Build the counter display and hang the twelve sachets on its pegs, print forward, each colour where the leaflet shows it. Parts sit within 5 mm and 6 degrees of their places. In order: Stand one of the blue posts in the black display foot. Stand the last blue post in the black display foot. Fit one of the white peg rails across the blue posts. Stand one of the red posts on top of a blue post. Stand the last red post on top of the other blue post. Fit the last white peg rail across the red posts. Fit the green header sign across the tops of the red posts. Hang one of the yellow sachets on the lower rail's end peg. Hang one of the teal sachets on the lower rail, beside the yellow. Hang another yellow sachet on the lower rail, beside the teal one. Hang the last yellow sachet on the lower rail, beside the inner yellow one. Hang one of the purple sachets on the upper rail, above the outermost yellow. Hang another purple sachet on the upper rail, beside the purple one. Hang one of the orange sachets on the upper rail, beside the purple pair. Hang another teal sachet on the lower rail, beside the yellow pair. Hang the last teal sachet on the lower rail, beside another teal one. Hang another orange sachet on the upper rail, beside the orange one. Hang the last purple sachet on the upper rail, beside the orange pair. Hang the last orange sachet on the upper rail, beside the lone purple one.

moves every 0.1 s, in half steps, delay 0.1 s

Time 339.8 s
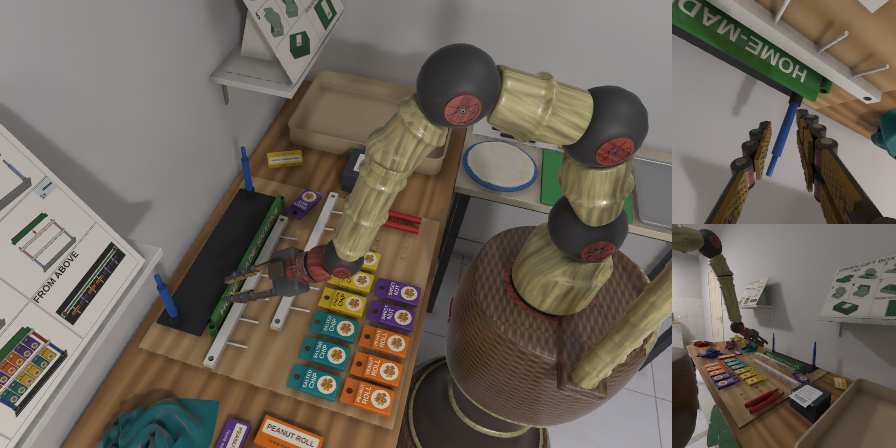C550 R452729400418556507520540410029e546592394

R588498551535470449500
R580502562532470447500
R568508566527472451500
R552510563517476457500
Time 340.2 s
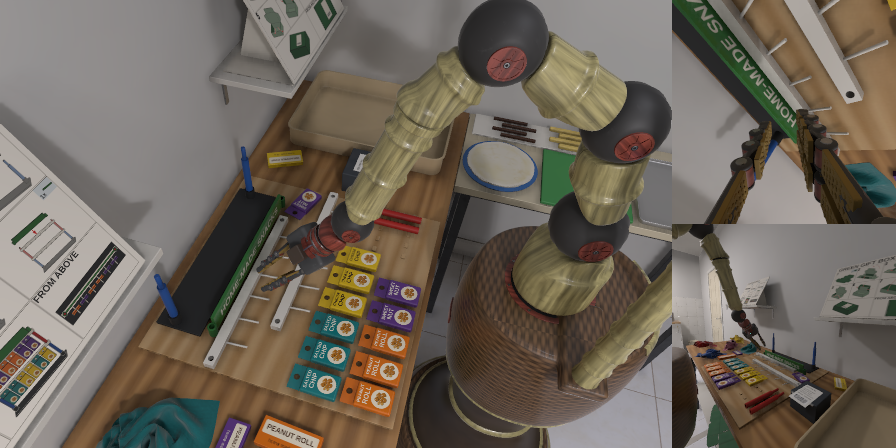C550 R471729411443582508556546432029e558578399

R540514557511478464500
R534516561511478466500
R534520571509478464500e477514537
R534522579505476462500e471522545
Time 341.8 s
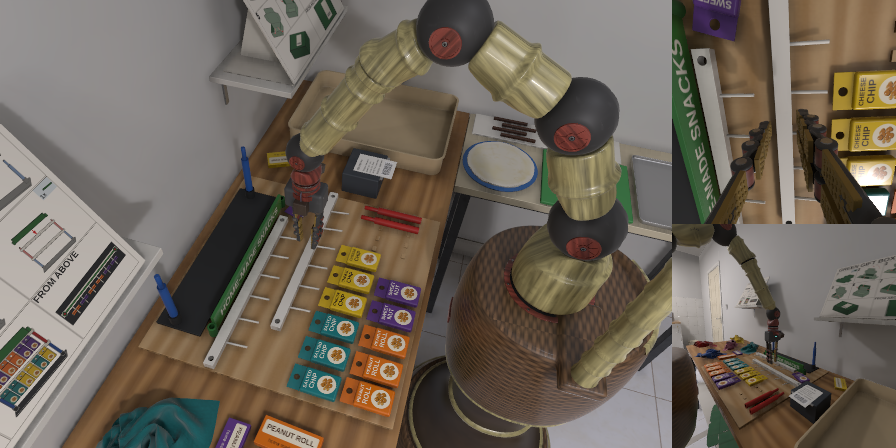C550 R488741446500600500595500470029e547587421

hold
R502498498
R500498498
hold
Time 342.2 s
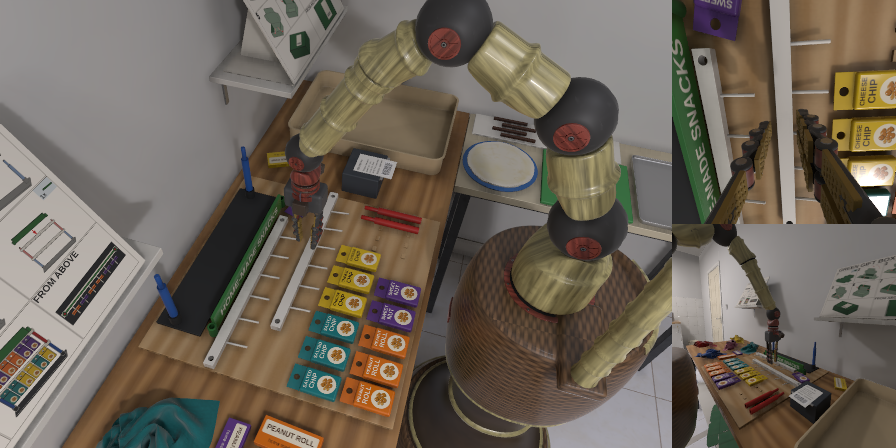C550 R488741446500600500595500470029e547588421

hold
hold
R504506500
R504518500
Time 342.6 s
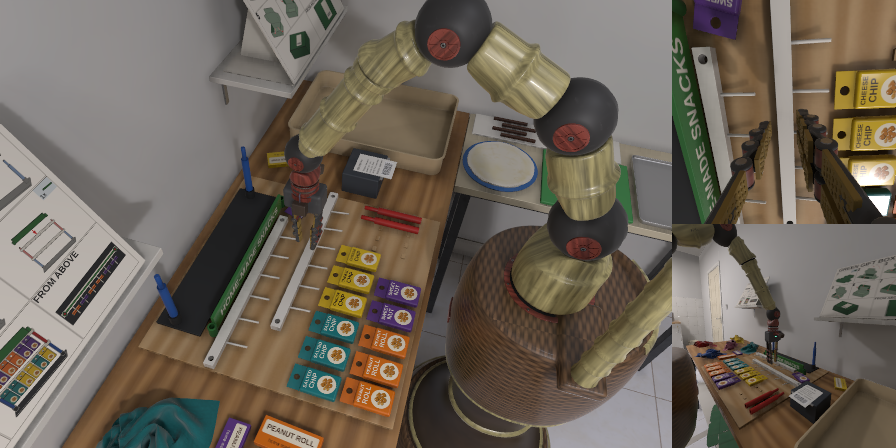C550 R488741446500600500595500470029e547588421

R504538500
R502550502
R502554500
R502544500
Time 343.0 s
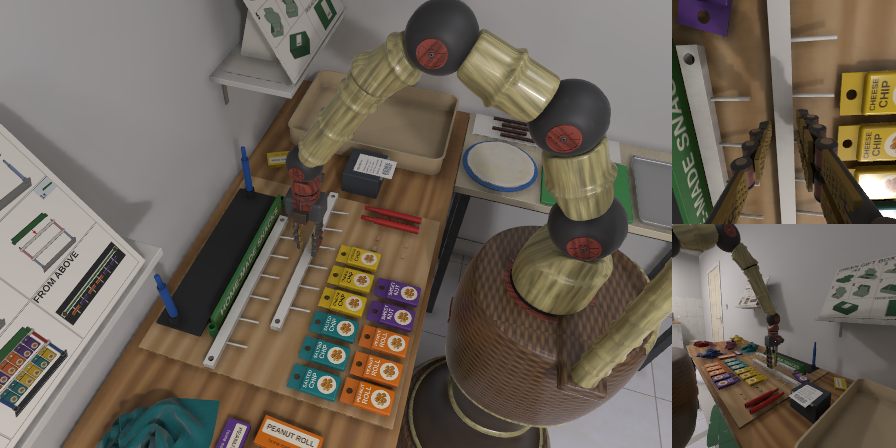C550 R488751446500600500595500470029e542594423

R504530498
R504516500
R502506500
hold
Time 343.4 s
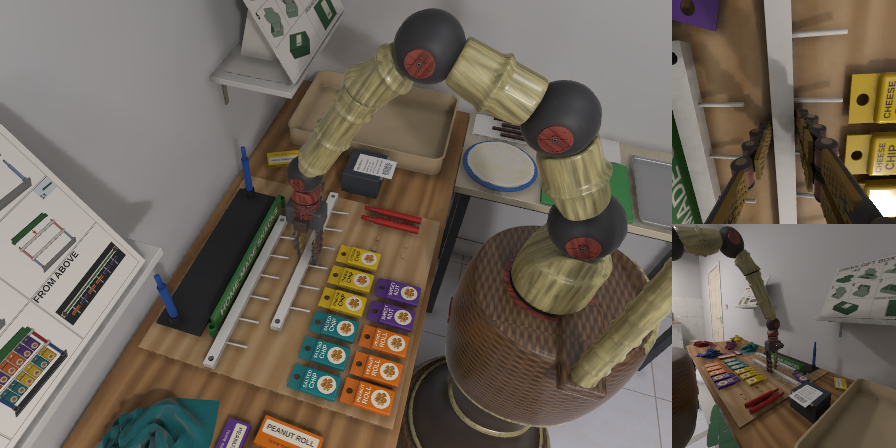C550 R488756446500600500595500470029e540597424

hold
hold
R502496500500500500470
hold
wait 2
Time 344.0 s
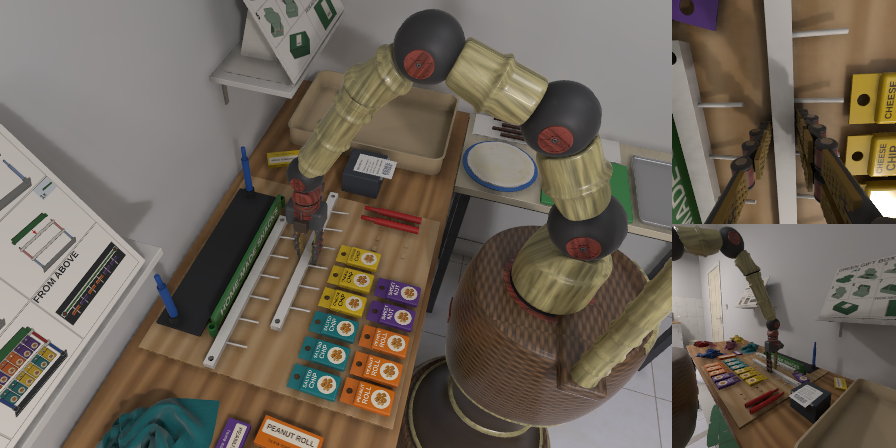C550 R488756446500600500595500470025e540597424

hold
hold
hold
hold
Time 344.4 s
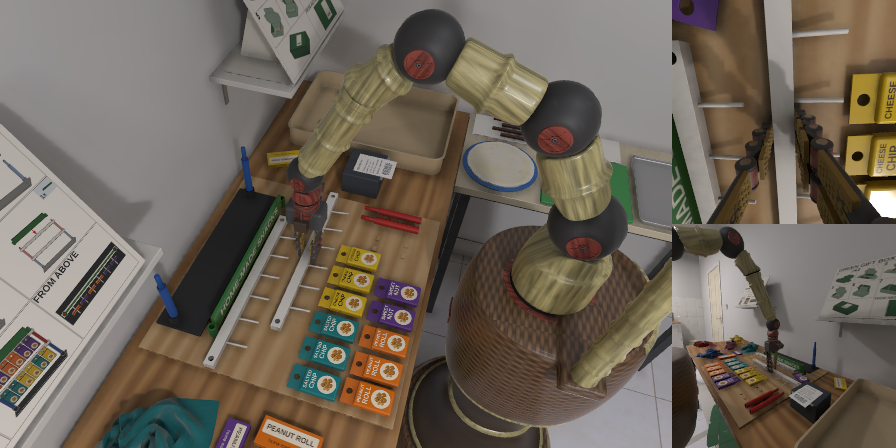C550 R488756446500600500595500470023e540597424

R502490500
R502478500
R500458500
R496436500
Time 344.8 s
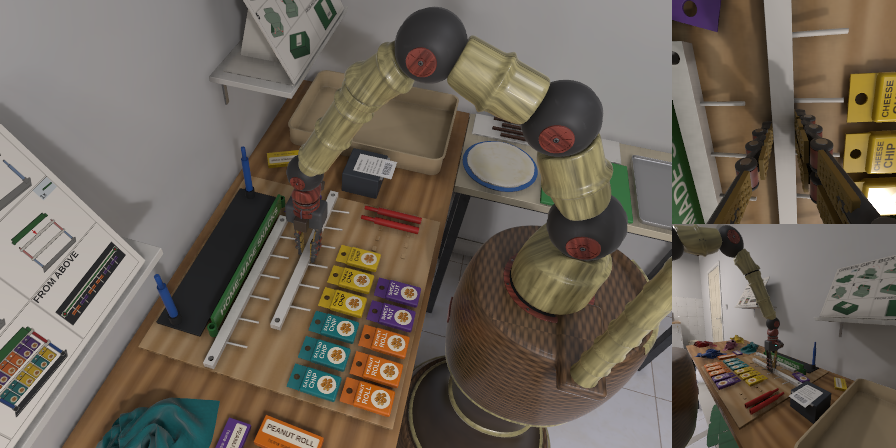C550 R488752446500600500595500470023e542595423

R490420498
R480412495
R460406489
R437396484
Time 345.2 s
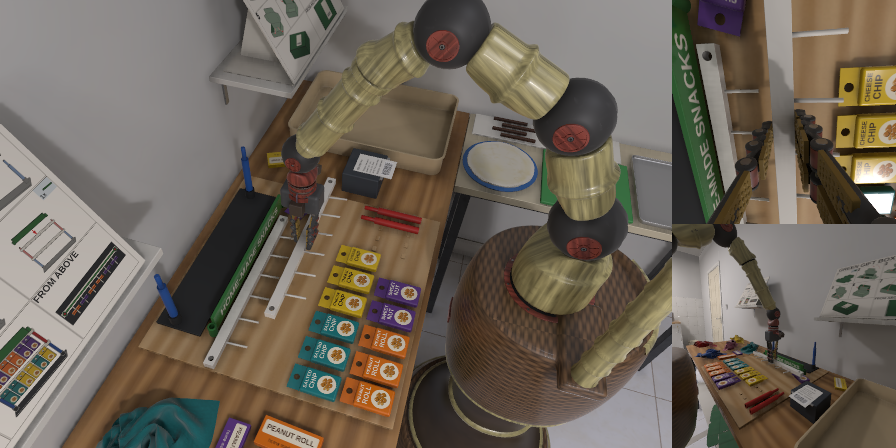C550 R485738445500600500595500470023e546588420

R419388480
R413384479
R407390483
R398398491
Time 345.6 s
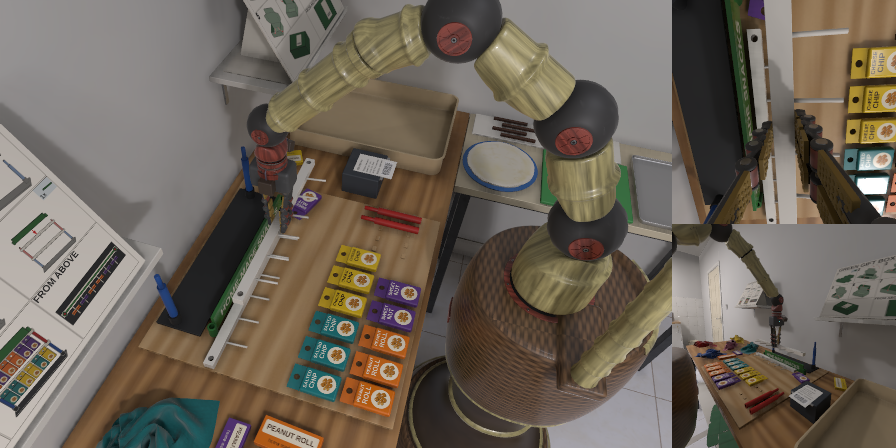C550 R469717441501600500595500470023e547582415

R388422503
R378448518
R383476527
R397492531
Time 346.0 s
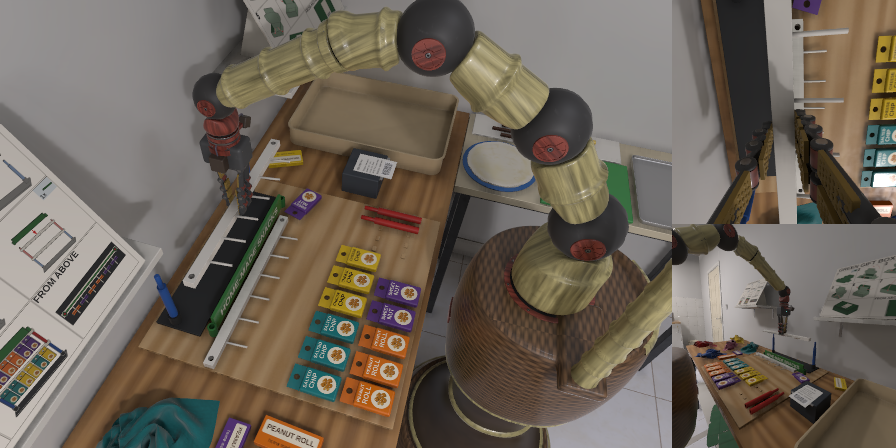C550 R442703443502600500595498470023e535591415

R421504526
R443508522
R462512515
R478514509
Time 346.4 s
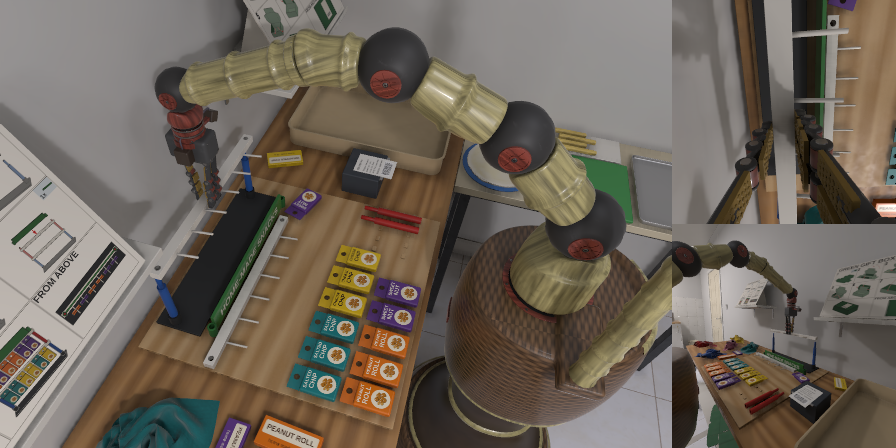C550 R430705447501600500595499470023e527601418

R492512504
R500506502
hold
hold
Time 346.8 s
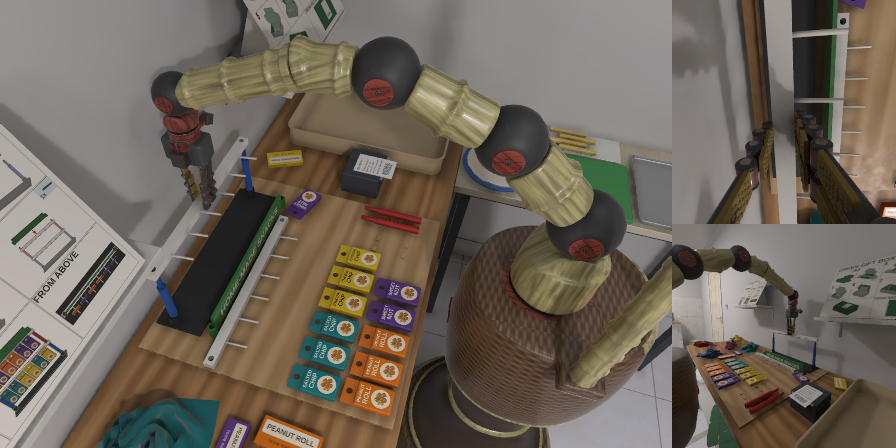C550 R427707448500600500595500470023e524605419

hold
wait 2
R504494502
hold
hold
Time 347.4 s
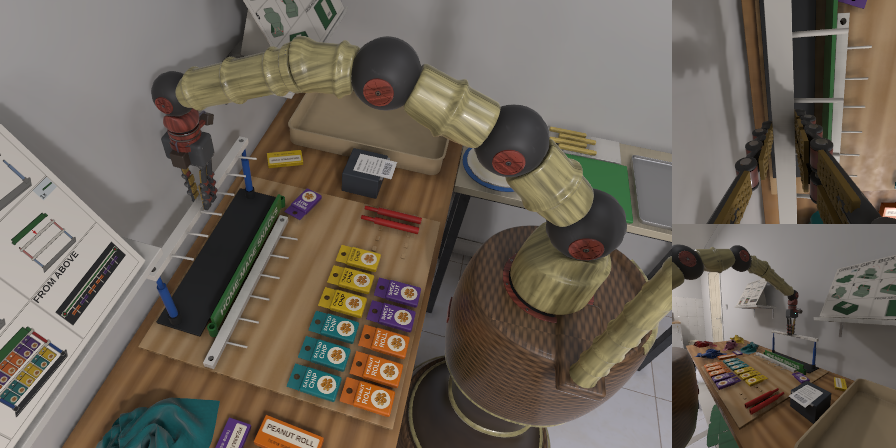C550 R427707448500600500595500470023e524606419

hold
R504498502
R504502502
R504502500
R504502500
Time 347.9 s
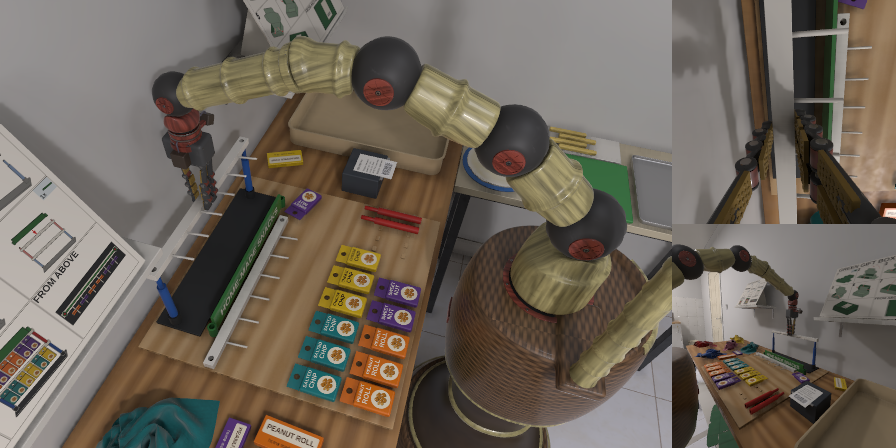C550 R428708448500600500595500470023e524606419

R504502500
R504502502
R504502502
R504500502
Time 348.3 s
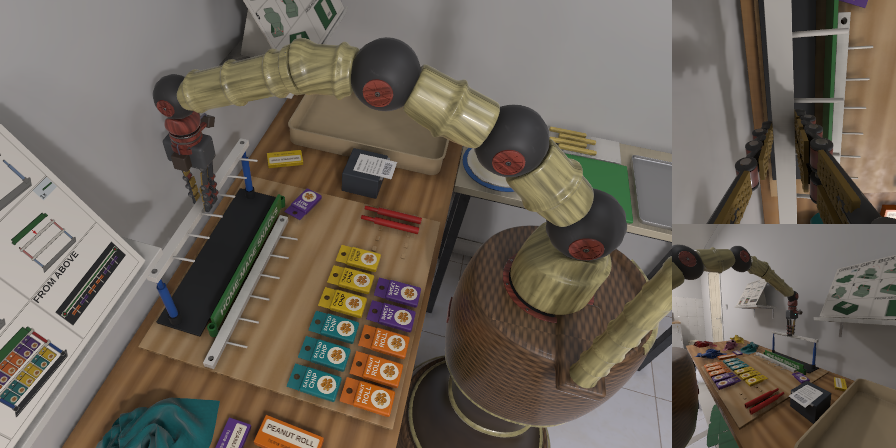C550 R428709448500600500595500470023e524606419

R504498500
hold
hold
hold
R504504500
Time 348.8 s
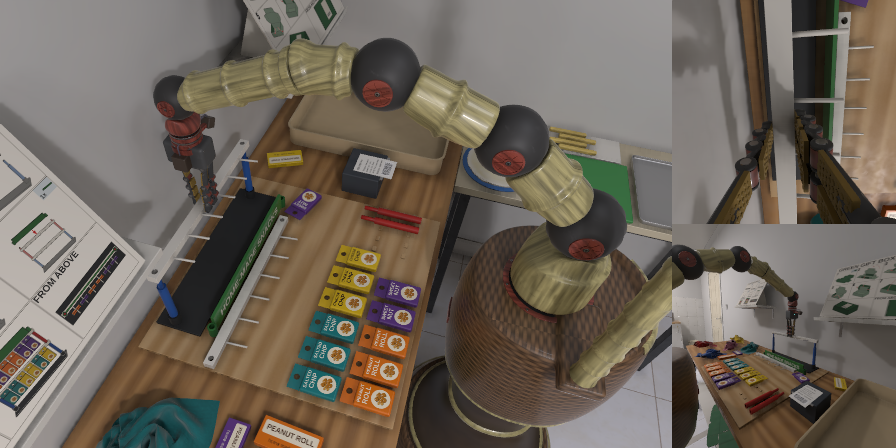C550 R428709448500600500595500470023e524606419

R504512502
R504522502
R502526502
R502526500
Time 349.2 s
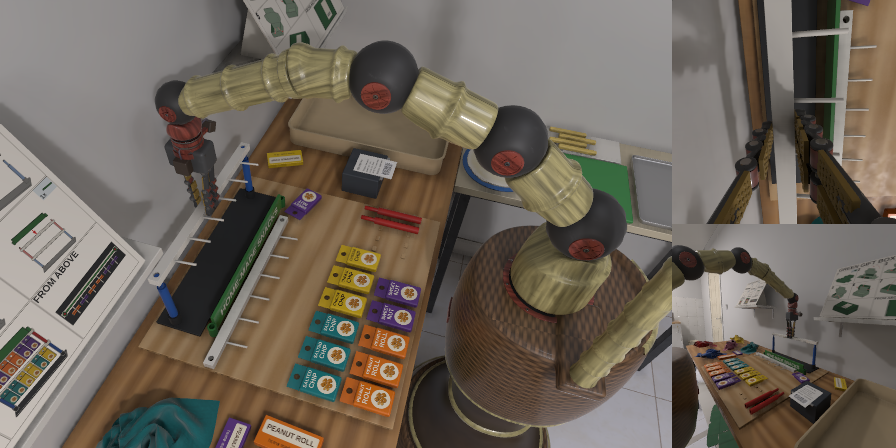C550 R428714448501600500595499470023e523608419

R502522500
R504516500
R504510500
hold
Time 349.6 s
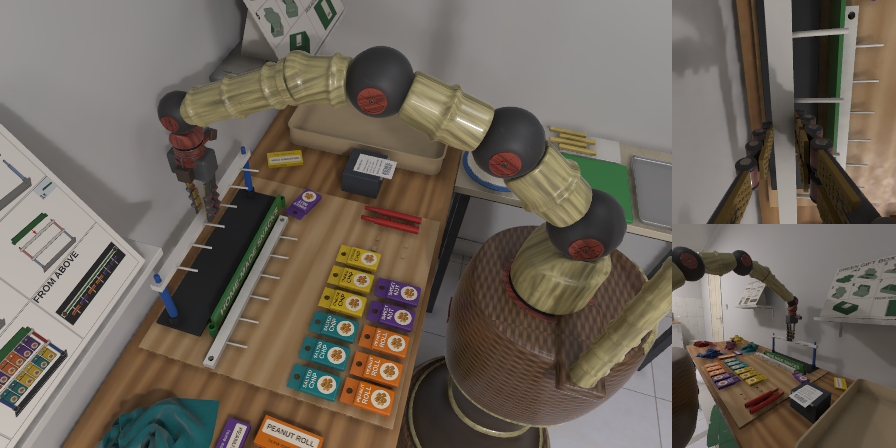C550 R428718448500600500595500470023e522610419

hold
R504500502500500500510
R504500502500500500508
hold
hold
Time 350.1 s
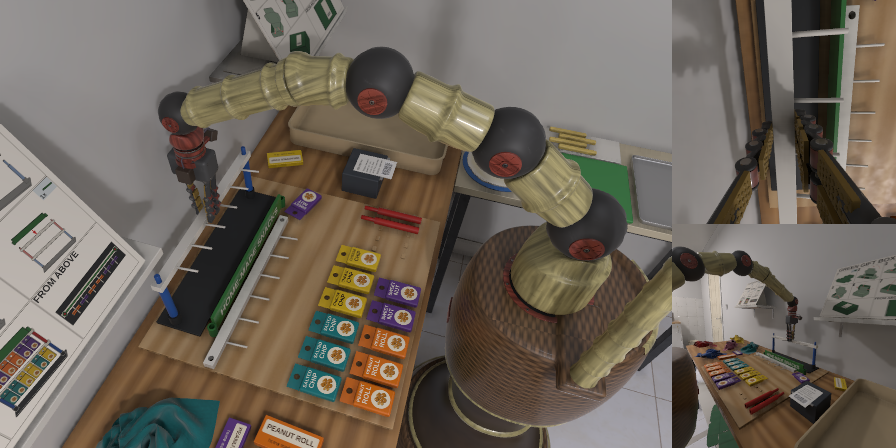C550 R428718448500600500595500470025e522610419

hold
hold
R504492500
R502484500
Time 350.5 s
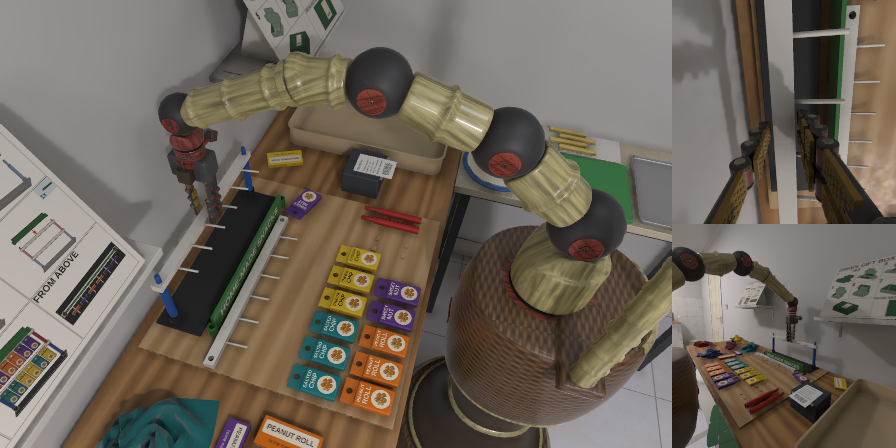C550 R428719448500600500595500470031e522610419

R504472500
R508458500500502500500
R520450495500504500500
R544456489500510500500
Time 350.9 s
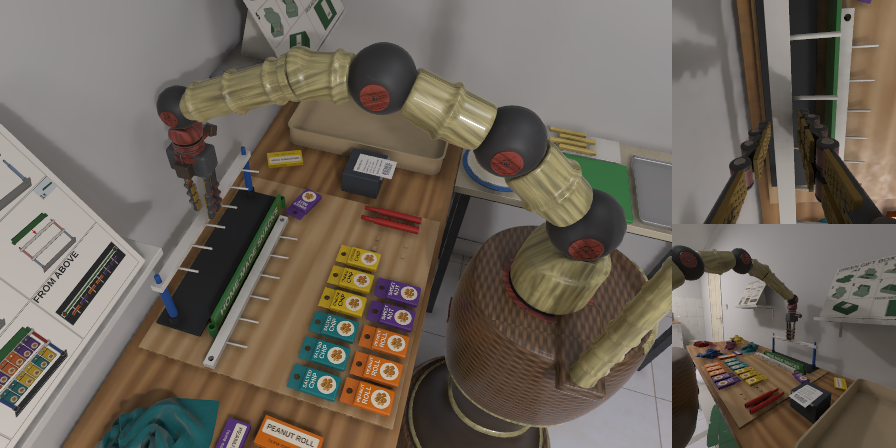C550 R429712448500600500595500468031e525606419

R571470480498516498500
R601482475500522496500
R621488476500530496500
R636502490500536494500
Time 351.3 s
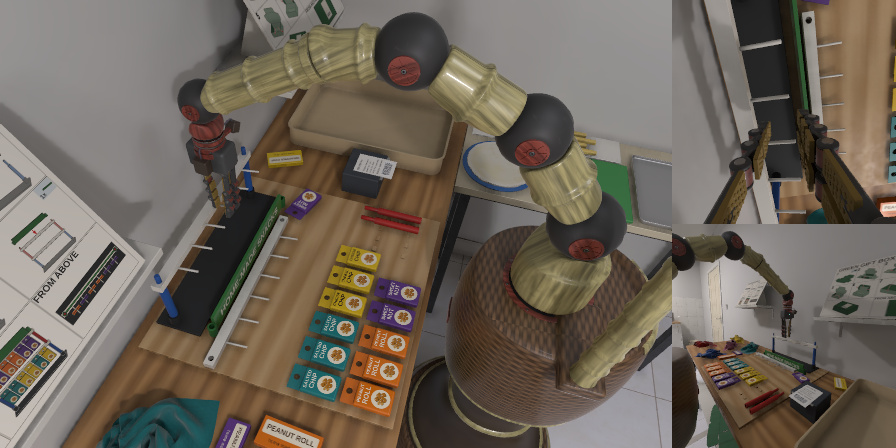C550 R447708443501600500589499455031e537590415

R640518510500542494500
R637534532502546492500
R631542542502548492500
R629544546504548492500
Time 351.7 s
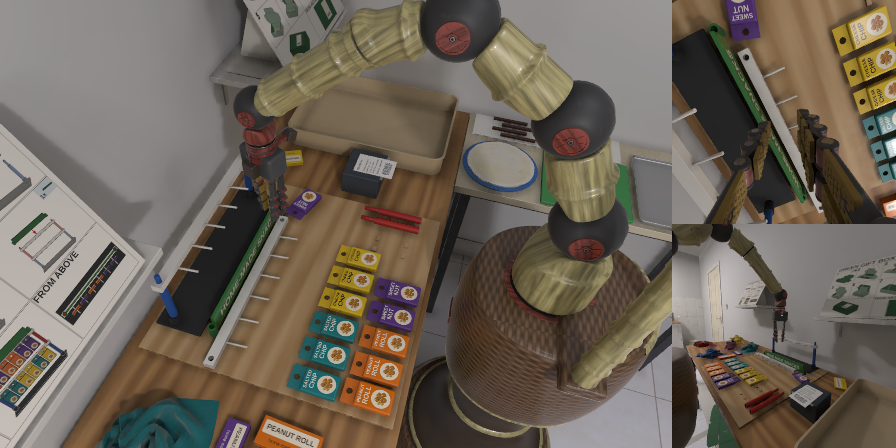C550 R474714447505600500571497430031e549581417

R631546546504548492500
R631544544504550492500
R631544546504552494500
R629544546504554494500
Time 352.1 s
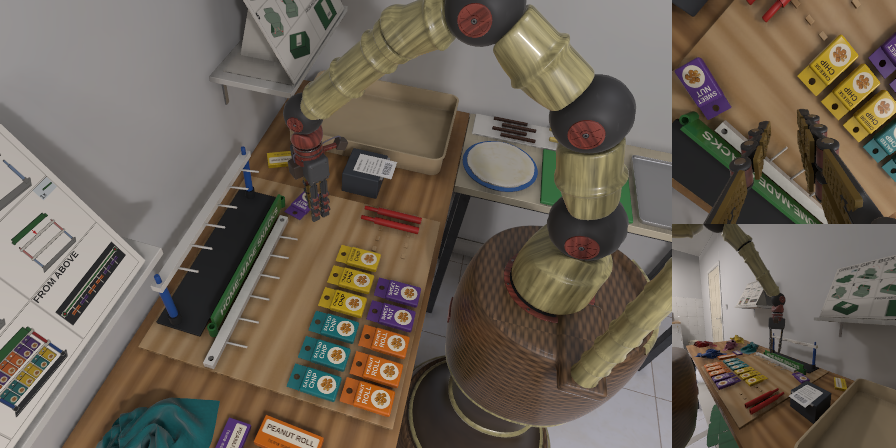C550 R499724456509600500543496410031e558578422

R629544544504554494500
R627544544504556492500
R627544542504556492500
R617540541504554492500
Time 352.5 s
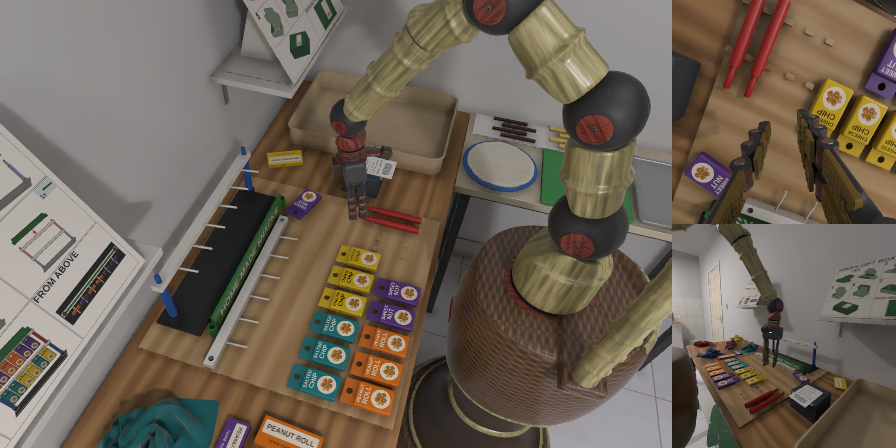C550 R525733465512599497505497400031e565579430

R605534535504548494500
R585528530504540494500
R567522520504532496500
R542514515504522496500
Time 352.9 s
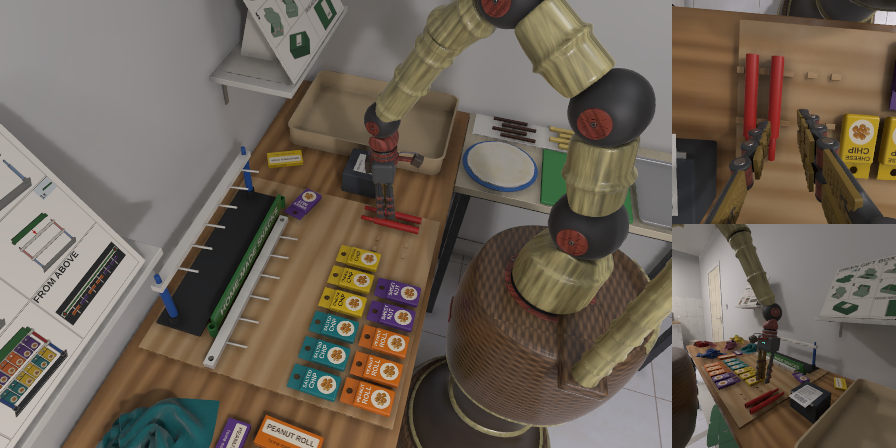C550 R543740471514599495476498403031e571581437

R528506507502514498500
R514502502502506498500
hold
hold
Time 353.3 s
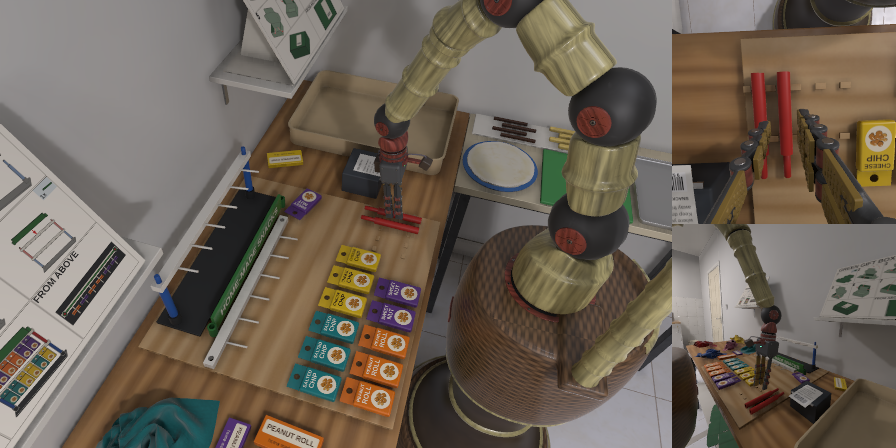C550 R546741472515599495470500405031e572581438

hold
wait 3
R500496496
hold
hold
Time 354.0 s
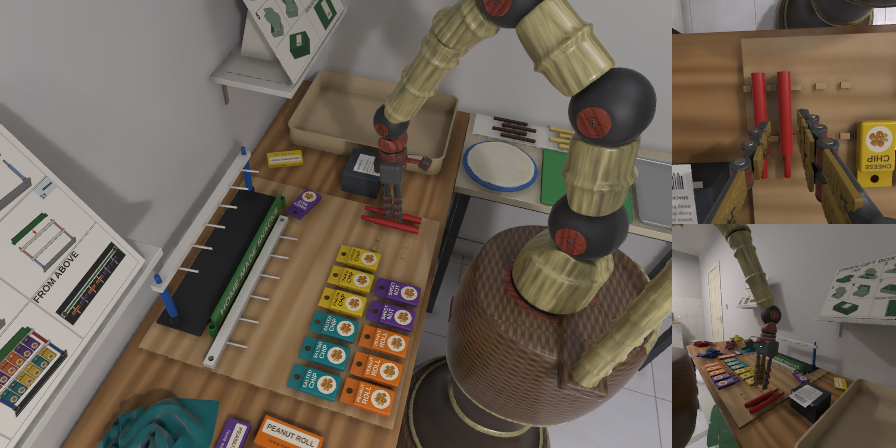C550 R546741472515599495470500405031e572581438

hold
R504506498500500500494
R506518496
R508536496
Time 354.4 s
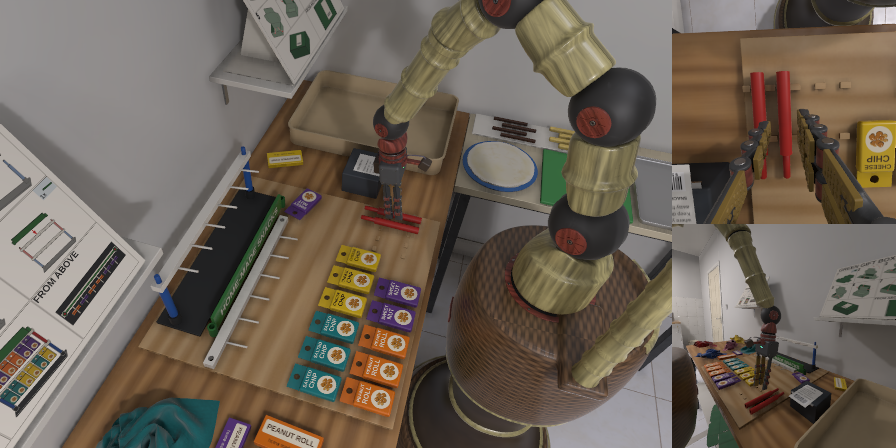C550 R547743472515599495470500405031e571582439

R508548496
R508550496
R508542496
R506528496
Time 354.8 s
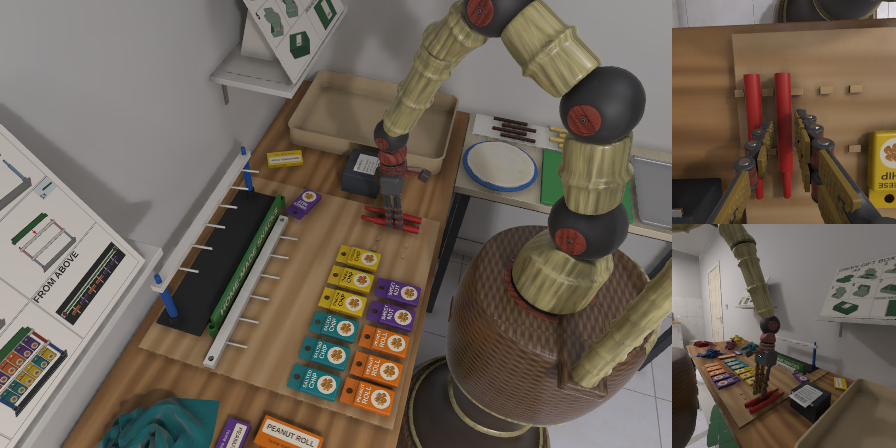C550 R548752472515599495470500405025e568587442

R506516496
R502506498
R502500498
hold
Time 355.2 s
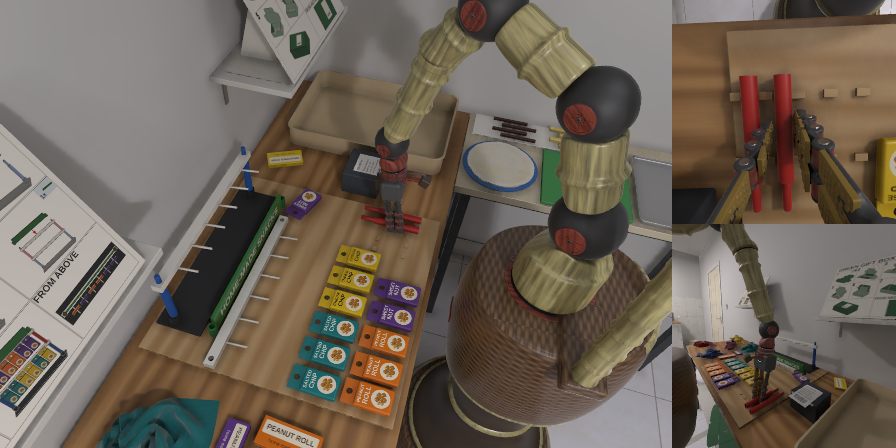C550 R548755471515599495470500405025e566591444

hold
R502496498500500500475
hold
hold
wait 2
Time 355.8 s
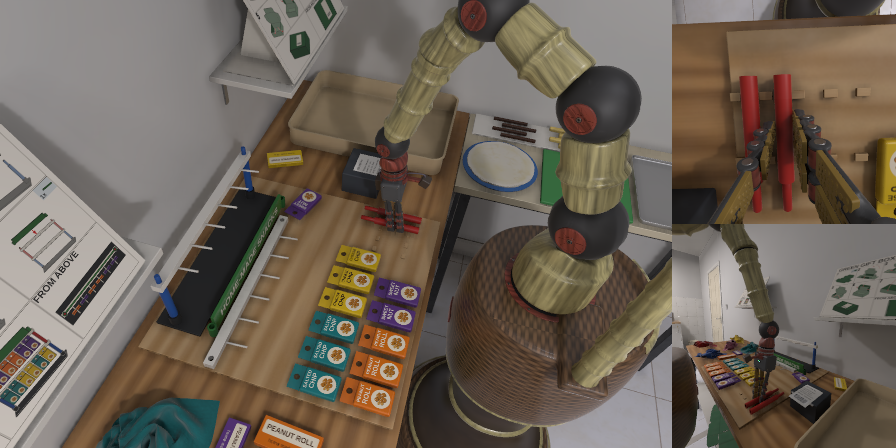C550 R548755471515599495470500405019e567591444

hold
hold
hold
R500492498
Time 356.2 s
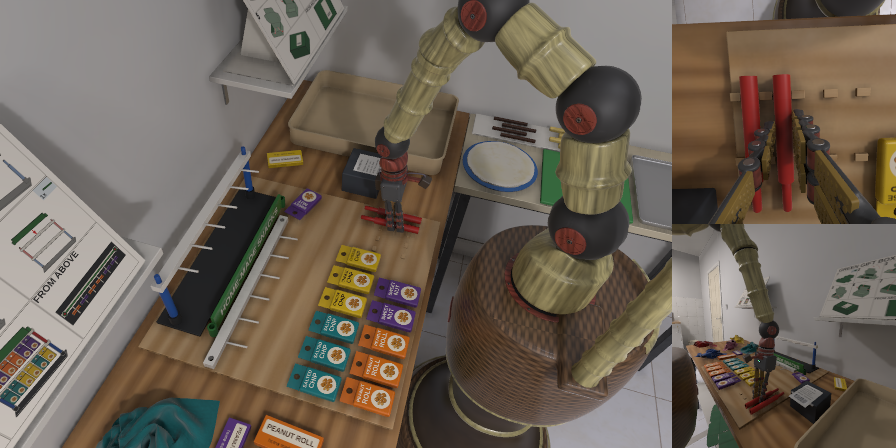C550 R548755471515599495470500405018e567591444

R500480498
R498462498
R494442500502500502500
R478434503506500510500
